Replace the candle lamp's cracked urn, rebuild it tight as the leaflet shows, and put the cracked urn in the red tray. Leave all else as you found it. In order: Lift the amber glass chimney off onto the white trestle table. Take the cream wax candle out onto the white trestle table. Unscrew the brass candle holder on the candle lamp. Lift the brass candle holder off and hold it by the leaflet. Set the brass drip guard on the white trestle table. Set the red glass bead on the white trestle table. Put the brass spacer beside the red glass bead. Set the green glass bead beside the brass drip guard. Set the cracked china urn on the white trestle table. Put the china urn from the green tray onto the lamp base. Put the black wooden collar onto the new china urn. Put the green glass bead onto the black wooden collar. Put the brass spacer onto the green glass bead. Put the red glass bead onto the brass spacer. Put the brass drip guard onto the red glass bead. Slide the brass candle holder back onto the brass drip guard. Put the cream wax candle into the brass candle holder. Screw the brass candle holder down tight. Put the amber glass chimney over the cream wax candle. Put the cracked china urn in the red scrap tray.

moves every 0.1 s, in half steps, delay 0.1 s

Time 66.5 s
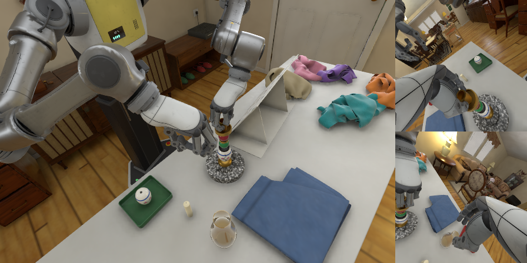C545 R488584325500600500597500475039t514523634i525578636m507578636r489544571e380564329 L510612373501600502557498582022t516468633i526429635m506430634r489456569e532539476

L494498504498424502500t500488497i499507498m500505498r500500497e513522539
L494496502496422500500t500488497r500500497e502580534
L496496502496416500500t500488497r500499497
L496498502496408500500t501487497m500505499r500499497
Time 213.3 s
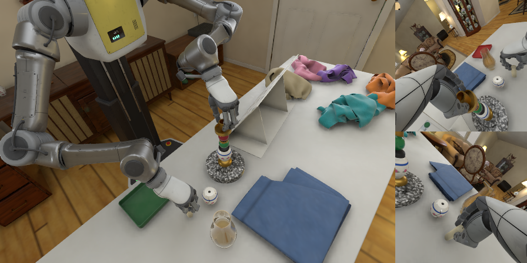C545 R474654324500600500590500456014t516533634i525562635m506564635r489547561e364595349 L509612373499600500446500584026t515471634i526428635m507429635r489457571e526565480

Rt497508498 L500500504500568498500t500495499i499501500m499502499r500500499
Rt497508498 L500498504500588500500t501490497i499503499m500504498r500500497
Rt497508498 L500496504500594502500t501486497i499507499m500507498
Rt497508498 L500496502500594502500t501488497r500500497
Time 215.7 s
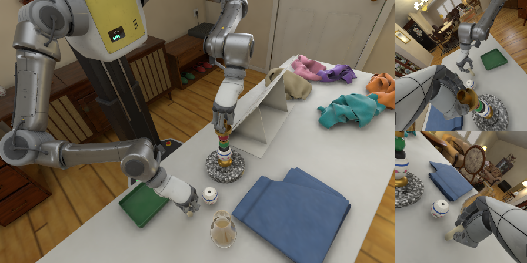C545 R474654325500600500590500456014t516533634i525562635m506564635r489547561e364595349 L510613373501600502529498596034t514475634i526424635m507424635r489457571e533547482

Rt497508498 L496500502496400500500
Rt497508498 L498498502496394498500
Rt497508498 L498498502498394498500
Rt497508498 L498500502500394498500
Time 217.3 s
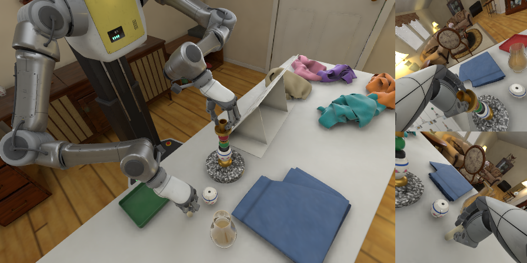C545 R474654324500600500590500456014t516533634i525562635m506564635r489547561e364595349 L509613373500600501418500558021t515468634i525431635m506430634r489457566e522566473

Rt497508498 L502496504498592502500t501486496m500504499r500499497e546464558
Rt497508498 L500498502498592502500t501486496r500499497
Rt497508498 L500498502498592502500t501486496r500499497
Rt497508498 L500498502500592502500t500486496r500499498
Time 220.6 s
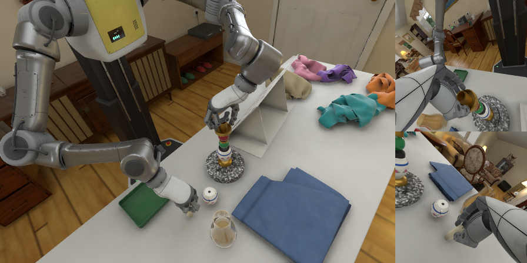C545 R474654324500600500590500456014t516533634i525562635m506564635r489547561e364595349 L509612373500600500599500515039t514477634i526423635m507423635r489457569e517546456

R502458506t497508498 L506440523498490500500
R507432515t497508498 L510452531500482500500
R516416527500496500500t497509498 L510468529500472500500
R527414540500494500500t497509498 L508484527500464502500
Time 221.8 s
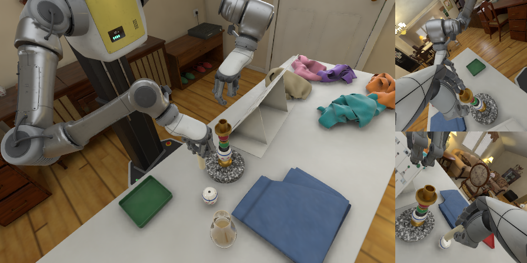C545 R492610349500600499595500470013t516534634i525562635m507564635r489547560e386584339 L516595388500600500567500574038t514476634i526423635m507422635r489456571e538532493

R540424559500490500500t496511497 L512490533498462500500
R540424559500490500500t496510497i499496499 L512490533500462500500
R540424559500490500500t496511497i499495499e579464496 L512490533500464500500
R540430559500490500500t496509497i499496499 L510488533500464500500
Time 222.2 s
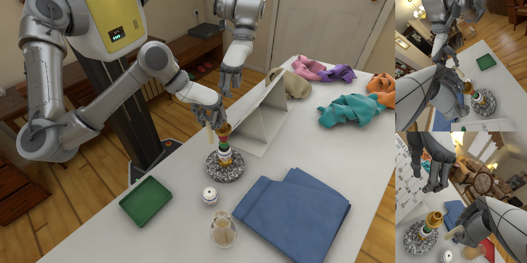C545 R501594361500600499597499477013t516534634i525562635m507564635r489547560e402577337 L519593394500600500544500590038t514476634i526423635m507422635r489456571e541527504

R540438559500488500500t497508498m500496499 L510490533500464500500
R531464548500490500500t497507498i499497499 L510490531500464500500
R518504529t497508498 L510490531500462500500
R507522515t497508498m500496498r500500501 L510490531500462500500
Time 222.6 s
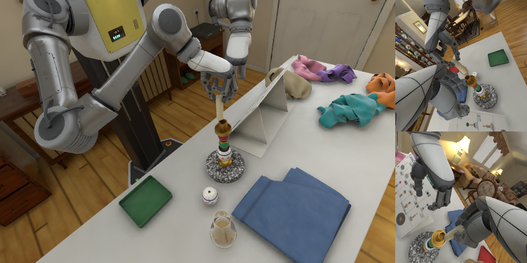C545 R508584372500600499599500484014t516533634i525562636m507564636r489547560e413573339 L522591400500600500521500598038t514476634i526423635m507422635r489456571e542527511

R502512504t497508498 L510490529500464500500
R498502502t497508498 L510490531500464500500
Rt497508498i500497499 L510488531500464500500
Rt497508498 L512490531500464500500
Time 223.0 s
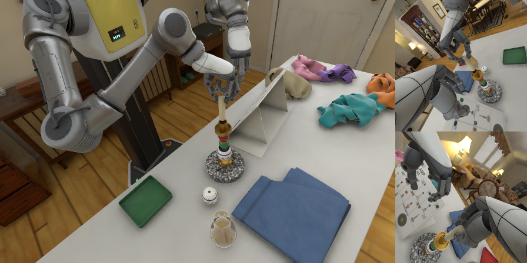C545 R510587373500600499599500484014t516533634i525562636m507564635r489547561e414575340 L525589408500600500489500599038t514476634i526423635m507422635r489456571e542530520

Rt497508498 L512490531500464500500
Rt497508498 L510490531500462500500e499502512
Rt497508498 L510490529500462500500e499500510
Rt497508498 L510490529502464498500e499496510
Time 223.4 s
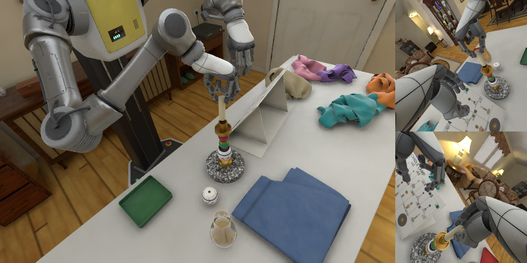C545 R510587373500600499599499484014t516533634i526562635m507564635r489547561e414575340 L528586414500600499461500592038t514476634i526423635m507422635r489456571e542531525

Rt497508498 L510490531502464498500
Rt497508498 L508488527500468500500
Rt497508498 L506490523500474500500
Rt497508498 L503494514502484500500
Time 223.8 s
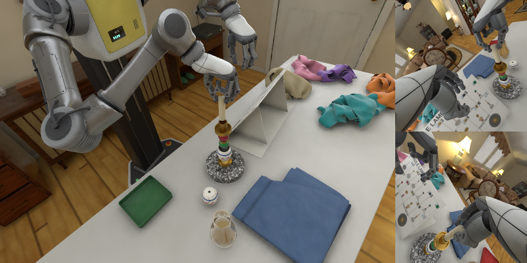C545 R510587373500600499599499484014t516533634i526562635m507564635r489547561e414575340 L531585420500600499438501579038t514476634i526423635m507422635r489456571e542530527

Rt497508498 L500498506
Rt497508498 L498498502502498498500
Rt497508498
Rt497508498 L498498500500500500500
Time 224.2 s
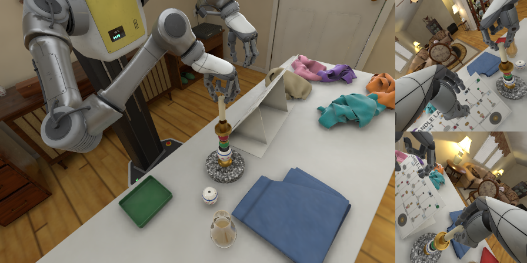C545 R510587373500600499599499484014t516533634i526562635m507564635r489547561e414575340 L531584421500600500434500575038t514476634i526423635m507422635r489456571e542530526

Rt497508498
Rt497508498
R496498500t497508498
Rt497508498
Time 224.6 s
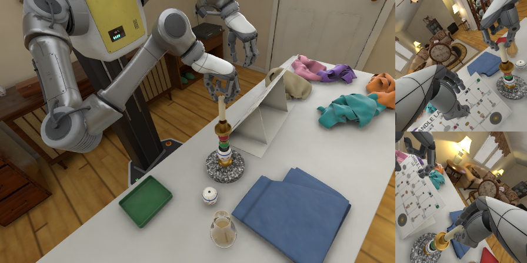C545 R510587373500600499599499484014t516533634i526562635m507564635r489547561e414575340 L531584421500600500434500575038t514476634i526423635m507422635r489456571e542530526

Rt497508498
Rt497508498
Rt497508498
R498500502t497508498
R500502502t497508498
R500504502t497508498
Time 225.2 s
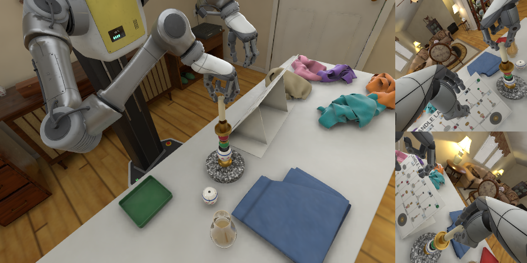C545 R509588373500600499599499484014t516533634i526562635m507564635r489547561e413576340 L531584421500600500434500575038t514476634i526423635m507422635r489456571e542530526

R500508502t497508498
R498510502t497508498
R498510502t497508498
R498508502t497508498
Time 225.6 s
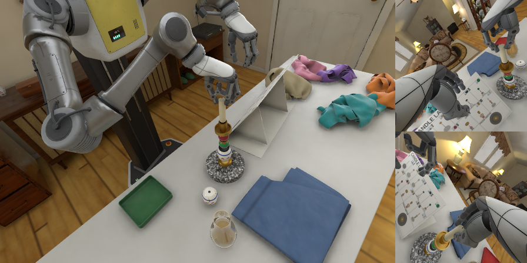C545 R510590373500600499599500484014t516533634i526562635m507564635r489547561e413577340 L531584421500600500434500575038t514476634i526423635m507422635r489456571e542530526

R498508502t497508498
R498508502t497508498
R498510502t497508498
R498510502t497508498
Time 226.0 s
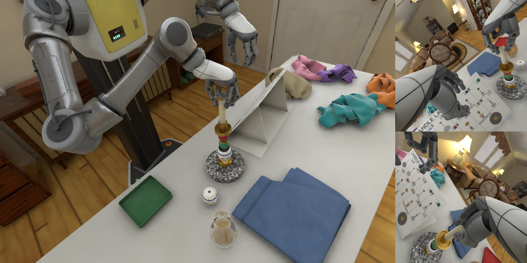C545 R510592373500600499599500484014t516533634i526562635m507564635r489547561e412578341 L531584421500600500434500575038t514476634i526423635m507422635r489456571e542530526

R498508502t497508498
R498508500t497508498
R498510500t497508498
R498508502t497508498
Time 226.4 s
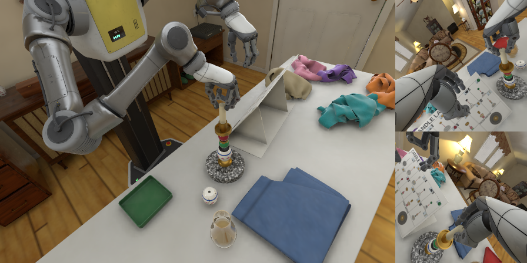C545 R510595373500600499599499484014t516533634i526562635m507564635r489547561e411579341 L531584421500600500434500575038t514476634i526423635m507422635r489456571e542530526

Rt497508498
Rt497508498
Rt497508498i499497499
Rt497508498
Rt498504499i500498499m500498499
Rt500501500i501500500m500500501
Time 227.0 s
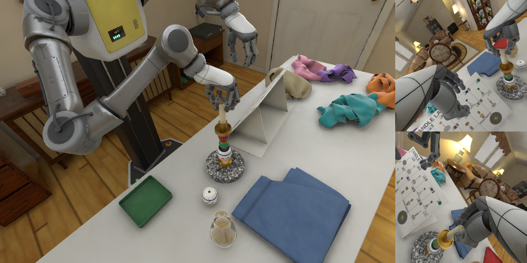C545 R510595373500600499599499484014t516533634i525562635m507564635r489547561e411580342 L531584421500600500434500575038t514476634i526423635m507422635r489456571e542530526

Rt500499500i500501500m500501500
hold
Rt500499500i499501500m500501499
Rt500499500i500502500m500501500
Rt499495500i500505500m500506500
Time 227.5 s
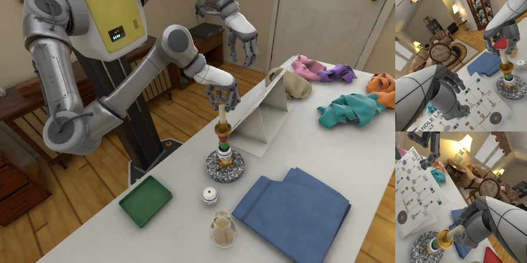C545 R510595373500600499599500484018t515531635i525564635m507566635r489547561e411580342 L531584421500600500434500575038t514476634i526423635m507422635r489456571e542530526

Rt499494500i500509500m500507500r500498505
Rt499496500i500508500r500497507
Rt500500499r500497507
Rt500502500r500499505
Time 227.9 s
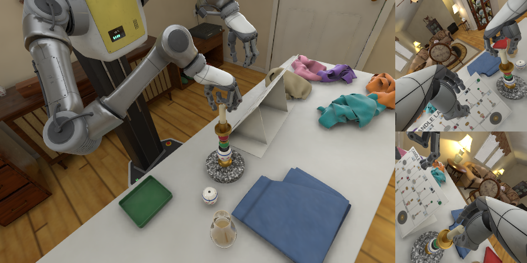C545 R510595373500600499599499484030t515526635i525572635m507573635r489544566e411580342 L531584421500600500434500575038t514476634i526423635m507422635r489456571e542530526

Rr500500503
R498484502t500501500r500500502
R498460502
R497448488r500500501
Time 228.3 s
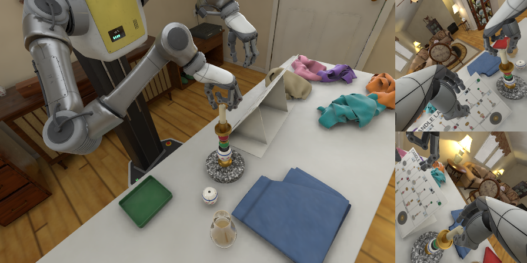C545 R510593373500600499599499484029t515528634i526573635m507573635r489543571e411579341 L531584421500600500434500575038t514476634i526423635m507422635r489456571e542530526

R495450466
R490478441t499496500i500503500m500504500
R488518417t499493500i500507500m500507500
R487544405t498490500i500510500m500510500
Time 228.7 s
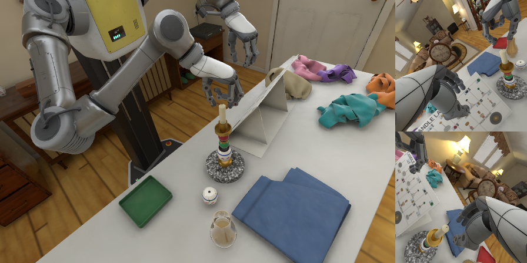C545 R508588361500600499599500484036t514525634i526576635m507577635r489543571e407573337 L531584421500600500434500575038t514476634i526423635m507422635r489456571e542530526

R487552405t498490500i500511500m500510500
R487552405i500507500
R487552407
R487554407500500500500
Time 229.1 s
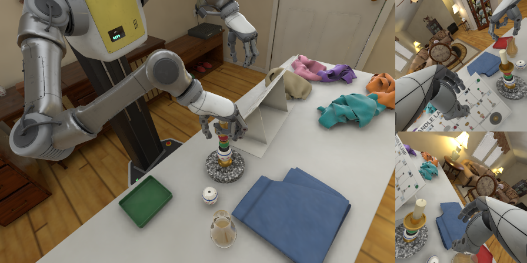C545 R506600340500600500599500485055t513515634i526587635m507587635r489543571e396574335 L531584421500600500434500575038t514476634i526423635m507422635r489456571e542530526

R487552407
R487552407
R489552407
R488554411
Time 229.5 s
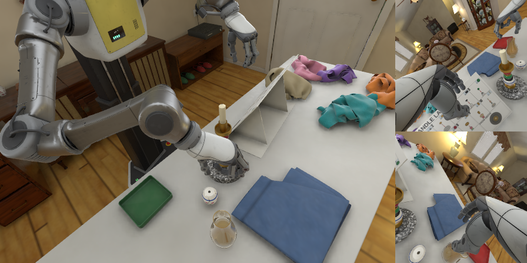C545 R503612318500600500599500485056t513515634i526587635m507587635r489543571e392574334 L531584421500600500434500575038t514476634i526423635m507422635r489456571e542530526

R488554417
R491552435
R495548460
R497534482
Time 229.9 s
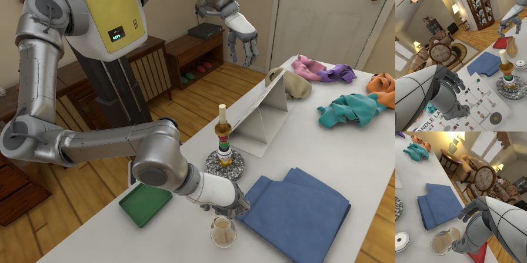C545 R501624303500600500599500485056t513515634i526587635m507587635r489543571e393575335 L531584421500600500434500575038t514476634i526423635m507422635r489456571e542530526

R498514498
hold
R500498504
hold
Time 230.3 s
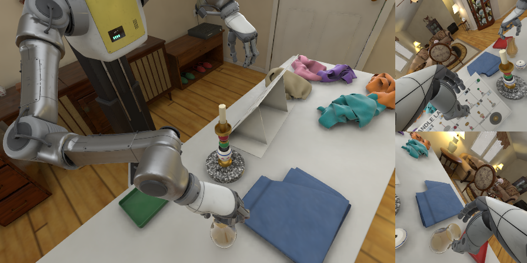C545 R501626303500600500599500485056t513515634i526587635m507587635r489543571e393576335 L531584421500600500434500575038t514476634i526423635m507422635r489456571e542530526

hold
hold
hold
R500496504
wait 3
R500522504
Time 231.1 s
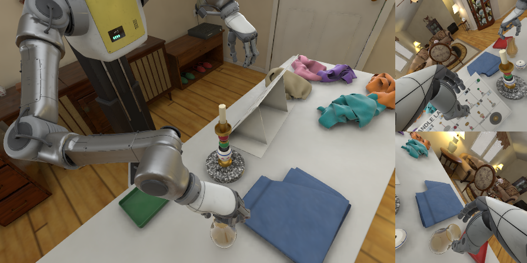C545 R501626303500600500599500485056t513515634i526587635m507587635r489543571e393576335 L531584421500600500434500575038t514476634i526423635m507422635r489456571e542530526

R500544504
R500550502
R498544500t501504500i500498500m500498500
R498530502t501507500i500495500m500495500
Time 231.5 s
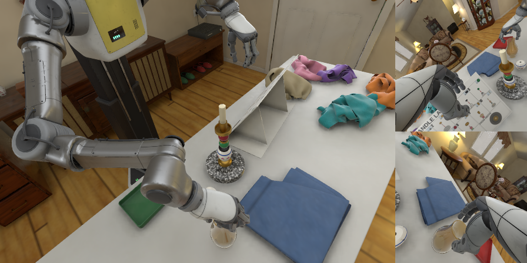C545 R502636303500600500599500485055t513516634i526586635m507586635r489543571e395580338 L531584421500600500434500575038t514476634i526423635m507422635r489456571e542530526

R498514502i500495500m500495500
Rt501505500i500495500m500495500 L498498504
R498498504500500500500t501504500i500495500m500495500
Rt500499500i500495500m500495500
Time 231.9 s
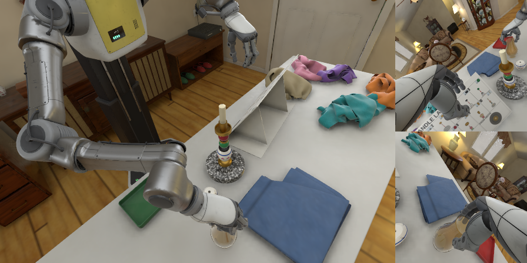C545 R501638303500600500599500485043t514521634i526581636m507580635r489543571e395581338 L531584421500600500434500575038t514476634i526423635m507422635r489456571e542530526

Ri500500499m500498500
Rt501508498i500498499m500498499r500500499
Rt502516497i499496499m500497498r500500497
Rt502520496i499491499m500494498
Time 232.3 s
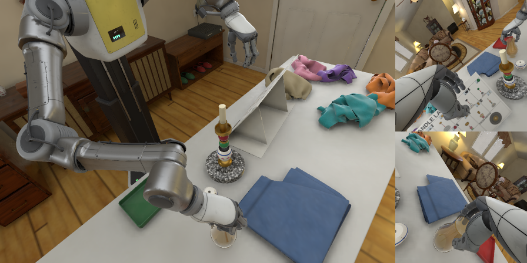C545 R501638303500600500599500485041t514522634i526580635m507579635r489544570e395581338 L531584421500600500434500575038t514476634i526423635m507422635r489456571e542530526

Rt501517497m500492498r500500497
Rt501516497i499490498r500500497
Rt501516497r500500497
R500492502t501516497r500500497
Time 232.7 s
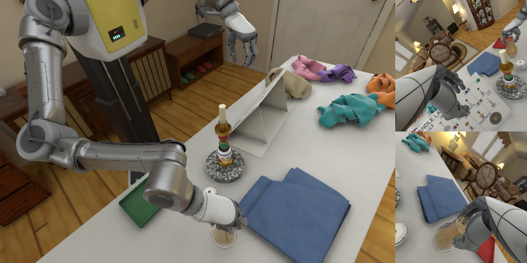C545 R501638303500600500599500485040t514523634i526579635m507578635r489544567e395581338 L531584421500600500434500575038t514476634i526423635m507422635r489456571e542530526

R500470502t501517497r500501497
R500442502t501517496r500501497
R498416502t501517496r500501497
R498398504t501517496r500501498
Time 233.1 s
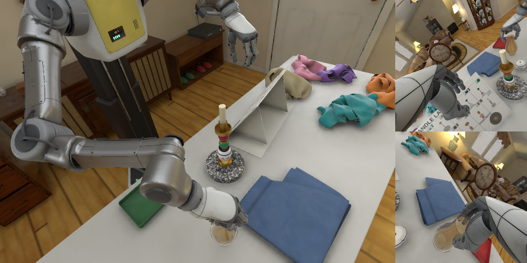C545 R501630303500600500599500485040t514523634i526579635m507578635r489545563e394579337 L531584421500600500434500575038t514476634i526423635m507422635r489456571e542530526

R500392504t501517496r500501498
R500392504t501517497r500501499
R500392502t501517497r500501499
R500394504t501517497
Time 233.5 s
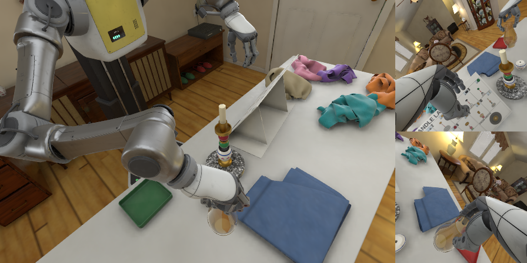C545 R501608303500600499599500485040t514523634i526579635m507578635r489546560e393570332 L531584421500600500434500575038t514476634i526423635m507422635r489456571e542530526

R501394512t501517496
R500398524t501517496
R503408546502498500500t501517496
R505422569502494500500t501517496
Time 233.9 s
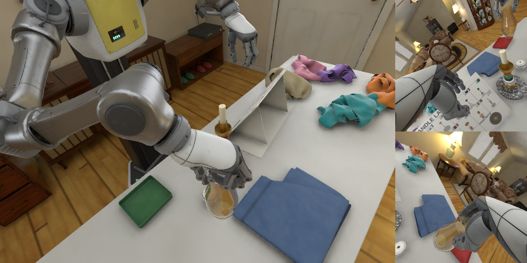C545 R502584308500600500599500485040t514523634i526579635m507578635r489546560e394559328 L531584421500600500434500575038t514476634i526423635m507422635r489456571e542530526

R508434583500492500500t501517496e518476495
R510442589500492500500t501517496e522476496
R509444593502492500500t501517496e528480498
R509446593502492500500t501517496e534488502
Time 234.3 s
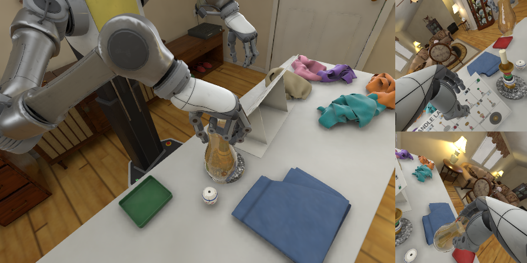C545 R504571326501600500600499491040t514523634i526579635m507578635r489546560e397554327 L531584421500600500434500575038t514476634i526423635m507422635r489456571e542530526

R509446591502492500500t501517496
R509446591500492502500t501517497
R509446593500492502500t501517497
R509446593502492500500t501517496
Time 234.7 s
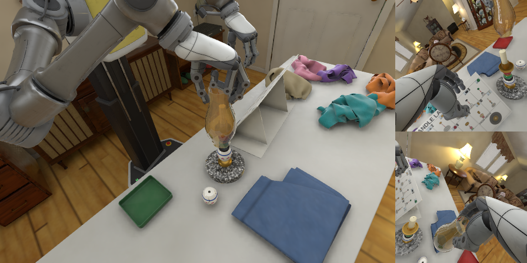C545 R506560346500600499600500496040t514523634i526579635m507578635r489546560e405550327 L531584421500600500434500575038t514476634i526423635m507422635r489456571e542530526

R507446593502492500500t501517496
R507448591502492500500t501517496
R508456587500492500500t501517496
R506474579500492500500t501517496
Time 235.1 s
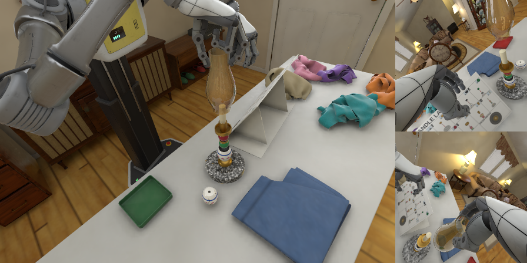C545 R508550363500600500600500502040t514523634i526579635m507578635r489546560e414546329 L531584421500600500434500575038t514476634i526423635m507422635r489456571e542530526

R504504556t501517496
R500526530t501517496
R497522512t501517497
R498506502t501517496
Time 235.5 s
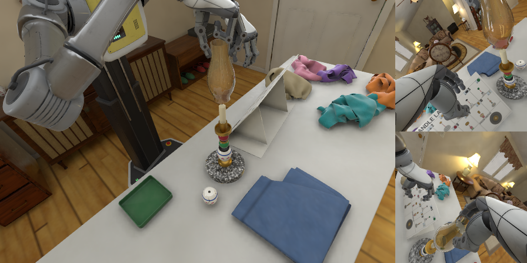C545 R510552373500600500600500504040t514523634i526579635m507578635r489546560e420547331 L531584421500600500434500575038t514476634i526423635m507422635r489456571e542530526

Rt500517496
Rt500517496
Rt500517496
Rt500517496
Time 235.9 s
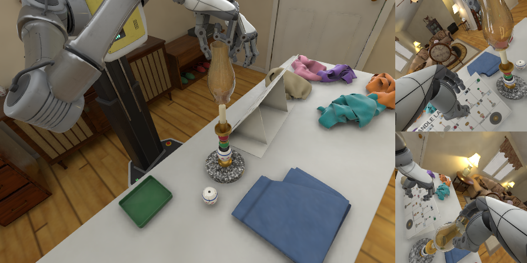C545 R510552373500600500600500504040t514523634i526579635m507578635r489546560e420547331 L531584421500600500434500575038t514476634i526423635m507422635r489456571e542530526

R496498500t500517496
Rt500517496
R496498500t500517496
Rt500517496
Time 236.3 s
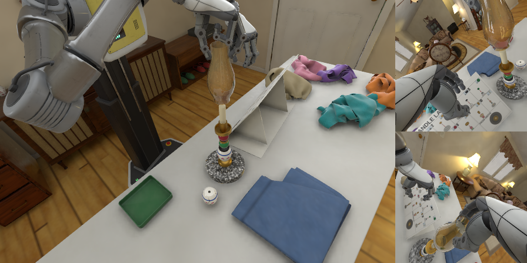C545 R510553373500600500600500504040t514523634i526579635m507578635r489546560e419547331 L531584421500600500434500575038t514476634i526423635m507422635r489456571e542530526

Rt500517496
Rt500517496
R498506502t500517496
R496524500502500498500t500517496
R496544500t500517496
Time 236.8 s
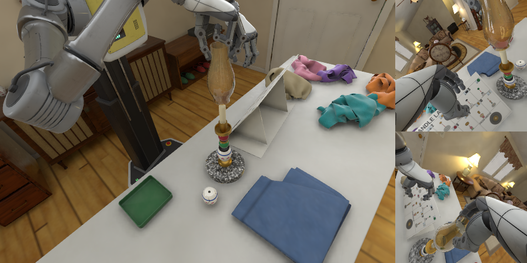C545 R510554373500600500600500504040t514523634i526579635m507578635r489546560e418549331 L531584421500600500434500575038t514476634i526423635m507422635r489456571e542530526

R496562500t500516496
R496572500t500516496
R498574502t500517496
R498570504t500517497
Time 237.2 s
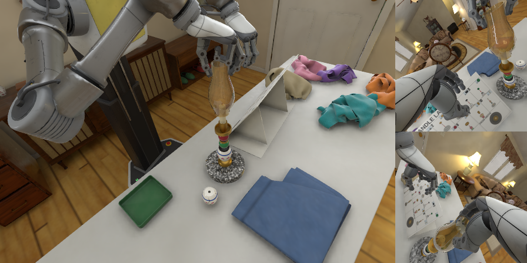C545 R509568372501600501600499504040t514523634i526579635m507578635r489546560e414559332 L531584421500600500434500575038t514476634i526423635m507422635r489456571e542530526

R498562504t500517497
R498542502t500517497
R496518502t500517496
R498500502t500517496
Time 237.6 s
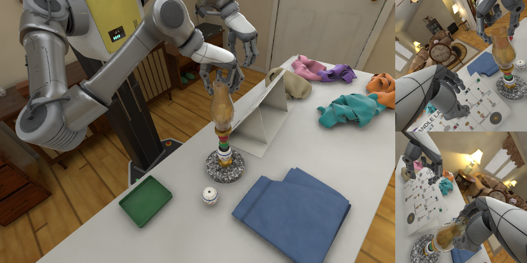C545 R509580372501600501600499504040t514523634i526579635m507578635r489546560e411565334 L531584421500600500434500575038t514476634i526423635m507422635r489456571e542530526

Rt500517496
Rt500517496
R498498502t500517496
R498502502t500516496
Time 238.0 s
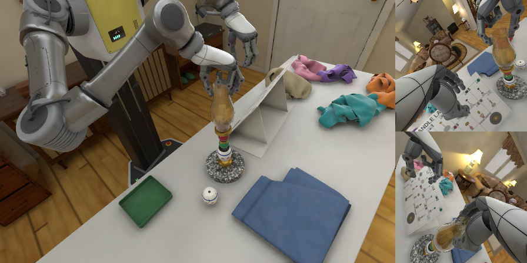C545 R509580372501600501600499504040t514523634i526579635m507578635r489546560e411565334 L531584421500600500434500575038t514476634i526423635m507422635r489456571e542530526

R498506502t500516496
R498508502t500517496
R498508502t500517497
R498508502t500517497
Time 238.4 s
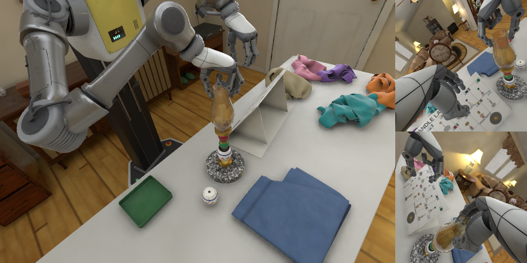C545 R509582372501600501600499504040t514523634i526579635m507578635r489546560e410566334 L531584421500600500434500575038t514476634i526423635m507422635r489456571e542530526

R498508500t500516497
R498504500t500517496
R498500502t500517496
Rt500517496
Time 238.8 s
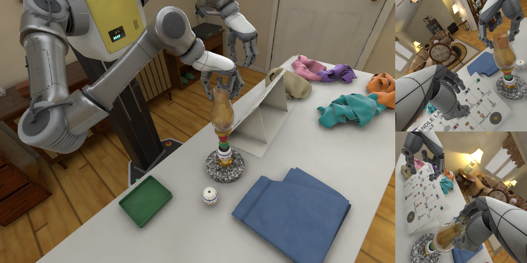C545 R509584372501600501600499504040t514523634i526579635m507578635r489546560e410567334 L531584421500600500434500575038t514476634i526423635m507422635r489456571e542530526

Rt500516496
Rt500513498i499493499m500495499
Rt500505500i500497500m500498500
Rt500499500i500501500m500501500
hold
Ri500501500m500501500
